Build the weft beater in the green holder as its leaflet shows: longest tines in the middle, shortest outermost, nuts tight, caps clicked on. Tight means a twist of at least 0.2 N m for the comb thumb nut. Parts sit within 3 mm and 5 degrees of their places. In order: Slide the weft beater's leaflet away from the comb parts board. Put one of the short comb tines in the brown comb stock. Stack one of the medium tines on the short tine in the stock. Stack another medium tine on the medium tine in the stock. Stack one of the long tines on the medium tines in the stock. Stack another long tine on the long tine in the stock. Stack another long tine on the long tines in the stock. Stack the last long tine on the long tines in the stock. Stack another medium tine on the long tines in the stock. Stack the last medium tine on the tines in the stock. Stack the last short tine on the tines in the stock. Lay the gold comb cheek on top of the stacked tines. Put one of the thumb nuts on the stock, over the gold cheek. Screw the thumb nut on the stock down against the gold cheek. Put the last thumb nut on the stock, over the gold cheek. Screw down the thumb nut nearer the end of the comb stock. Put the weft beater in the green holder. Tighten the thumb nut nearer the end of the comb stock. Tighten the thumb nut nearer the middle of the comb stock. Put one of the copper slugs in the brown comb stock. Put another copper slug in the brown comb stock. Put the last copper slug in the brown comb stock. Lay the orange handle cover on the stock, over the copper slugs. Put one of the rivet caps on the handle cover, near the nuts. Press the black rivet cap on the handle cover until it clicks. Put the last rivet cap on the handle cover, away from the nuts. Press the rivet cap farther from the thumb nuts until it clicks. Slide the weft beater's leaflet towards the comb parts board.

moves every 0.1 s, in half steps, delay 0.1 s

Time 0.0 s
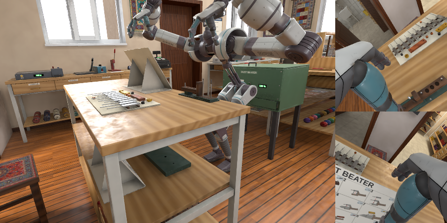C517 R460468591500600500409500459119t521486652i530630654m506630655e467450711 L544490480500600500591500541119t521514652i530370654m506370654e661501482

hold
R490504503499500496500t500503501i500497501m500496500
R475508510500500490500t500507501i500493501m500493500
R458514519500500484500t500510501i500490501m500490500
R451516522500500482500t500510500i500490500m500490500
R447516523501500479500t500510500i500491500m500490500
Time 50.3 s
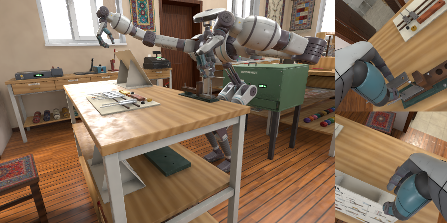C517 R388474653554584503426550456029t521533653i530583654m506583654e464464718 L546525469510598486584499555008t522462653i523423655m509445578e673506487

L500508500
L501510502500502500500
L501510502
L500510500
L500510500
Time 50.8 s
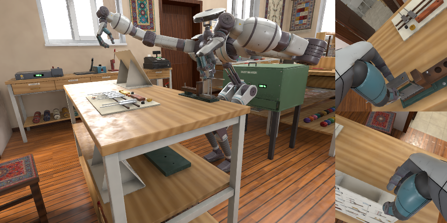C517 R388474653554584503426550456029t521533653i530583654m506583654e464464718 L546527469510598486584499554008t522462653i523423655m509445578e673507488

L500512500
L500510500
L500510500
L500510500
L498510501
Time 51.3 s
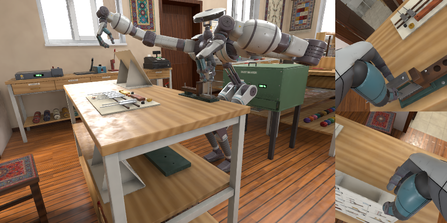C517 R388474653554584503426550456029t521533653i530583654m506583654e464464718 L546530469510598486584499553008t522462653i523423655m509445578e674508488

L498510501
L500510500
L500510500
L500508500
hold
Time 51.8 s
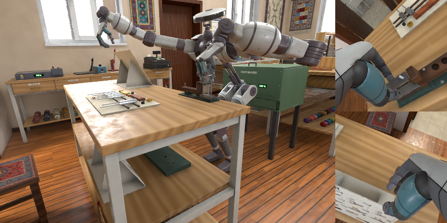C517 R388474653554584503426550456029t521533653i530583654m506583654e464464718 L546533469510598486585499553008t522462653i523423655m509445578e674508489

L501502502
hold
hold
L500512500
L500524500
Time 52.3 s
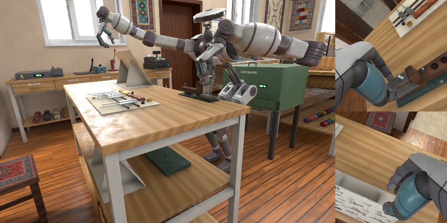C517 R388474653554584503426550456029t521533653i530583654m506583654e464464718 L546534469510598486585499553008t522462653i523423655m509445578e675509489

L500534500
L500538500
L500538500
L501536502
L500526500
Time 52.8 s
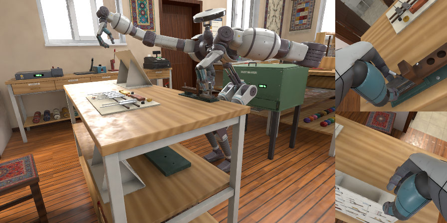C517 R388474653554584503426550456029t521533653i530583654m506583654e464464718 L546542469510598486584499554008t522462653i523423655m509445578e676511490

L500518500
hold
hold
hold
L500500500t501493498i501507498
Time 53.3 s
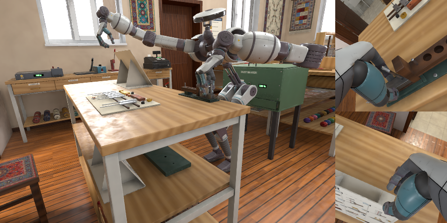C517 R388474653554584503426550456029t521533653i530583654m506583654e464464718 L546546469510598486585499553007t522462653i523423655m509445578e677512490

Lt500499500i500501500
Lt500501500i500499500
hold
Lt500501500i500499500
hold
Lt500505500i499495500m500500501
Lm500501507
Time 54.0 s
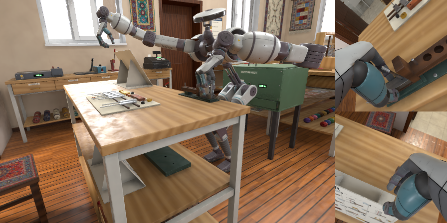C517 R388474653554584503426550456029t521533653i530583654m506583654e464464718 L546546469510598486585499553011t521464653i523420655m509445579e677512490

hold
Lt500501500m499500507
Lm499499505
Lm500498504
Lm500500503
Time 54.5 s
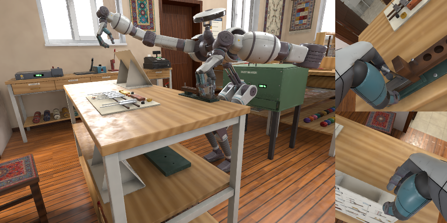C517 R388474653554584503426550456029t521533653i530583654m506583654e464464718 L546546469510598486585499553018t521469653i522415655m508445588e677512490

Lm500500503
hold
Lm500500502
hold
L500488500m500501501
L500470500
L500444500
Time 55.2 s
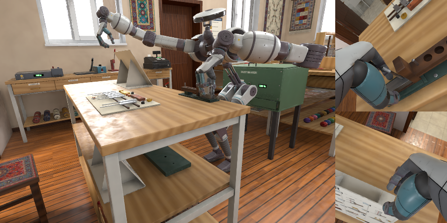C517 R388474653554584503426550456029t521533653i530583654m506583654e464464718 L546546469510598486585499553018t521469653i522415655m509445592e677512490

L500420500
L499404498
L497404500500502500500
L482424500500510500500
L455454499500520500500
